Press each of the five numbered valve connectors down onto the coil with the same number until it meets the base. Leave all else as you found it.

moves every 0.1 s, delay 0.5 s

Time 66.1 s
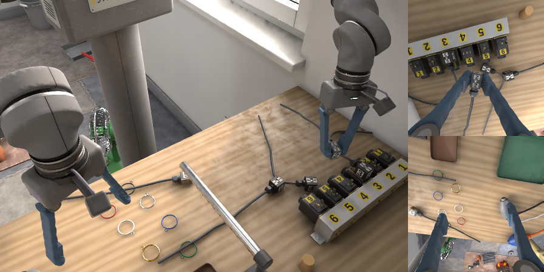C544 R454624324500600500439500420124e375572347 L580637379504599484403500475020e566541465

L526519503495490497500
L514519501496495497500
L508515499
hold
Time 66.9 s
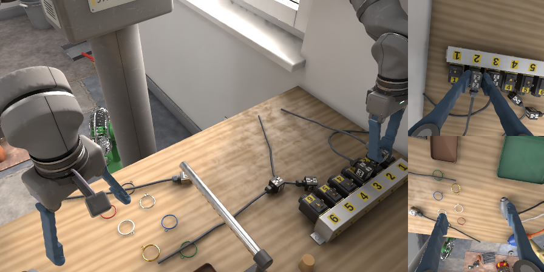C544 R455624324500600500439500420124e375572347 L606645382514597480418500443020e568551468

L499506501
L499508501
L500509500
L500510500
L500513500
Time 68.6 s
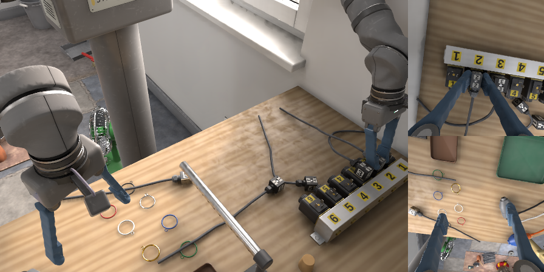C544 R454624325500600500439500420124e375572347 L606650382515596478418500443020e569555468

L499498500500500500510
L499498500500500500507
hold
hold
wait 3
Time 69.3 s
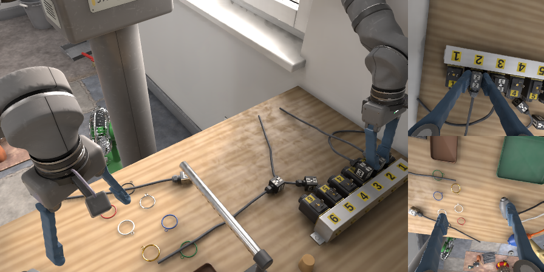C544 R455624324500600500439500420124e375572347 L606650382515596478418500443020e569554468

hold
L501495500502500501500
L501489500504500503500
L500479500505500504500
L499473500506500505500
L495475500506497505500
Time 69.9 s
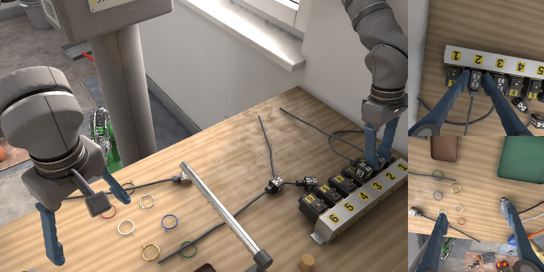C544 R455624324500600500439500420124e375572347 L606650382515596478418500443027e569554468

L489482499505492505523
L477493498504483504500
L466500497503474504500e497495495
L454506495501466503500
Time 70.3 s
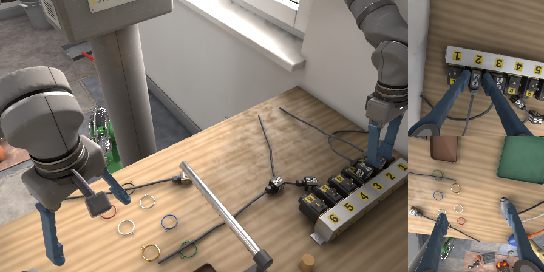C544 R455624324500600500439500420124e375572347 L606645382512598482418500443027e567552466

L448509494500460502500
L444510494499457501500
L443511493499455501500
L442511493499455501500
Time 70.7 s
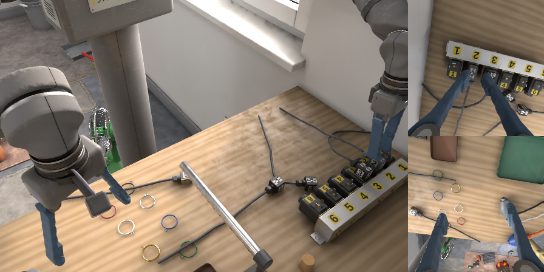C544 R455624324500600500439500420124e375572347 L602641382509599488424499434034e566550463

L442511494499454501500
L442511494501454501500
L442511494502454501500
L442511494502455501500
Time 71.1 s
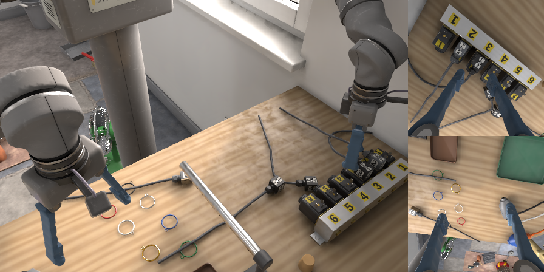C544 R454624324500600500439500420124e375572347 L586643380511599492457497410050e565548462

L443511494502456501500
L450513495502461500500
L459515496502468500500
L472515497502478499500
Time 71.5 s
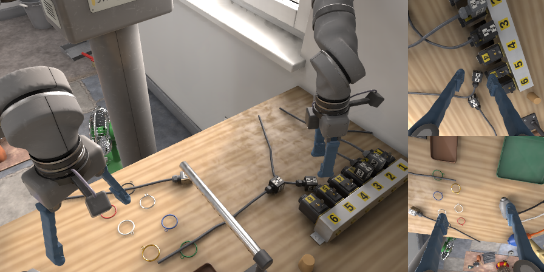C544 R455624324500600500439500420124e375572347 L569647378513599497505497400050e561546456

L484514498501487500500
L492509499
hold
hold
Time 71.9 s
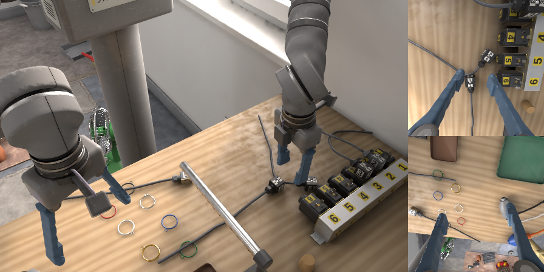C544 R454624324500600500439500420124e375572347 L552650376512599505548499412050e553548448

hold
hold
hold
L500506500
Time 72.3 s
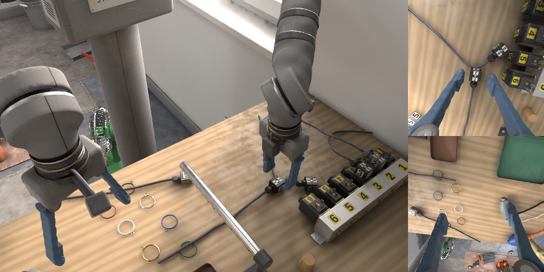C544 R455624324500600500439500420124e375572347 L547654375511599508561500420050e549551443

L500512501
L500517501
L501519501
L501516500
L501512500
hold
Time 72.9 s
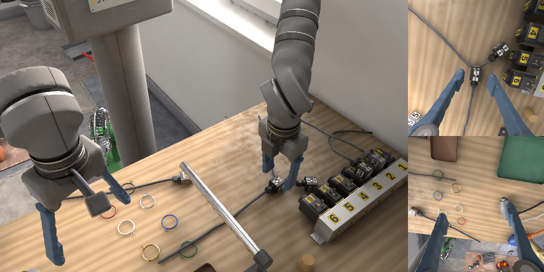C544 R454624324500600500439500420124e375572347 L546655375511599508561500421050e549553443

L500503500
L500501500501500500500
L500501500501500500460
L500500500501500500460
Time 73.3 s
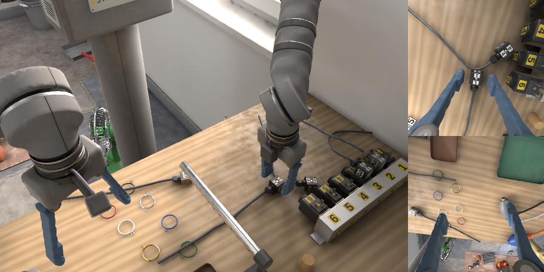C544 R454624324500600500439500420124e375572347 L546661375511599508561500421050e549556443

L500500500500500500460
hold
hold
L500500500500500500461
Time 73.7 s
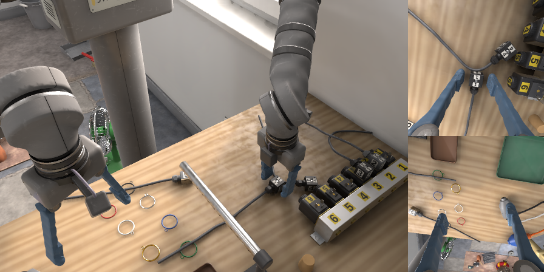C544 R455624324500600500439500420124e375572347 L546662375511599509561500421050e548557442

hold
hold
hold
hold
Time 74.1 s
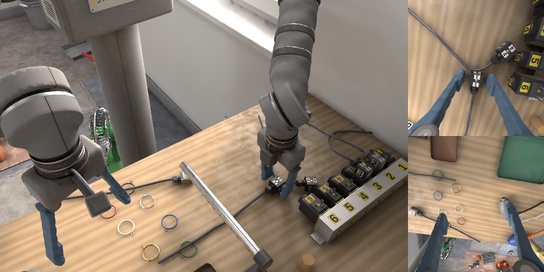C544 R455624324500600500439500420124e375572347 L546662375511599509561500420028e548557442

L500496500498500502500
L500490500496500505500
L500479500492500510500
L500469499489500516500
L501460498486500520500
L505456498485501521500
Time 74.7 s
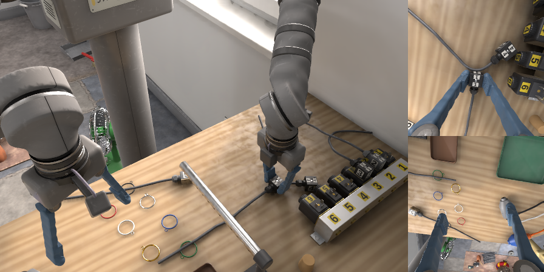C544 R455624324500600500439500420124e375572347 L546662375511599509561500420026e548557442

L515456496487503518500
L528460495491505512500
L543467492496506505500
L554473491500508499500
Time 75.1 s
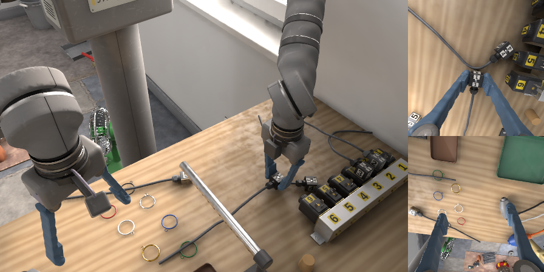C544 R454624324500600500439500420124e375572347 L546656375501600501561500420026e557553451

L559477492502512495500
L560479495502516492500
L556483501501522490500
L552486506500528489500
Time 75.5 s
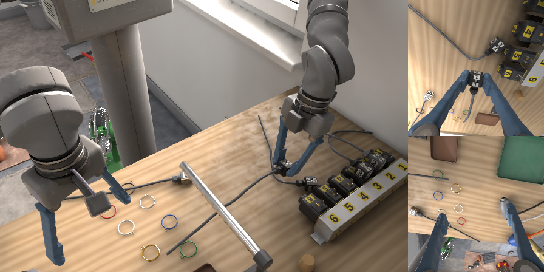C544 R455624324500600500439500420124e375572347 L551643374483598488558500419026e564552461

L548488511499534488500
L546490514499538487500
L544490516500540487500
L543491516501541488500
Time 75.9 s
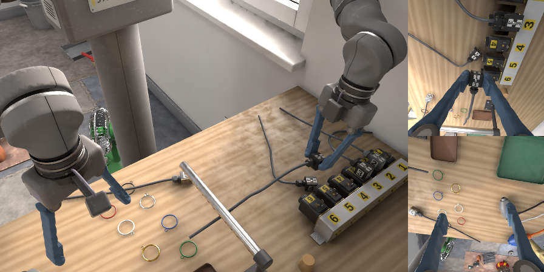C544 R455624324500600500439500420124e375572347 L569635372486599492547499412026e561550456

L543492517501541488500
L543493517502541489500
L543497518501541490500
L543502519501541492500
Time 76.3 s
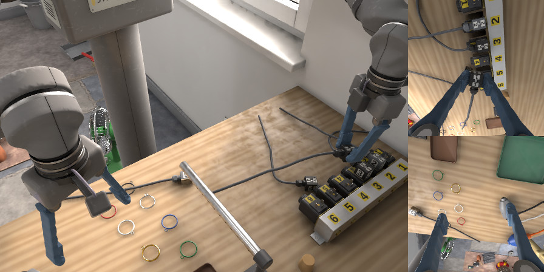C544 R455624324500600500439500420124e375572347 L582632375494600494518495402026e561549456

L542509520500541494500
L540514521499540495500
L534520518499535496500
L528525515499528497500
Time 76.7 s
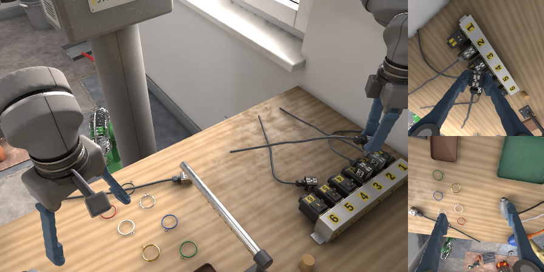C544 R455624324500600500439500420124e375572347 L597629381506600495469497405026e563547460

L519529509499518498500
L511530504499510499500
L505526501
L502520500
